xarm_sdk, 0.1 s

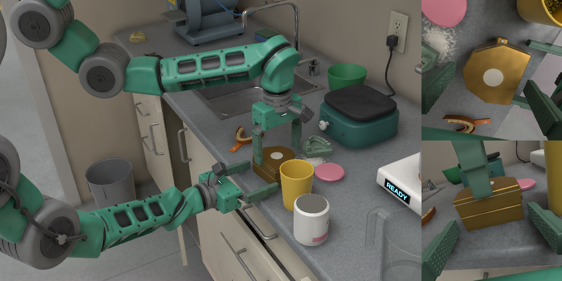R 343 213 19, 81 58 -10, 58 -81 0, 104. L 391 247 69, -1 0 -100, -81 -58 0, 104. Base. Camera 350 -695 709, -11 84 -54, 99 7 -9
right.set_servo_cartesian([342.9, 213.1, 18.9, -178.5, -84.2, 34.2])
right.set_gripper_position(848)
left.set_servo_cartesian([391.0, 246.7, 69.0, 179.8, 0.3, -54.5])
left.set_gripper_position(847)
base.move(0.0, 0.0, 0.0)

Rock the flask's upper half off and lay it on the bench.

right.set_servo_cartesian([358.7, 224.0, 15.9, -178.6, -84.0, 34.3])
left.set_servo_cartesian([390.6, 246.9, 49.4, 180.0, -0.1, -54.5])
base.move(0.0, 0.1, 0.0)
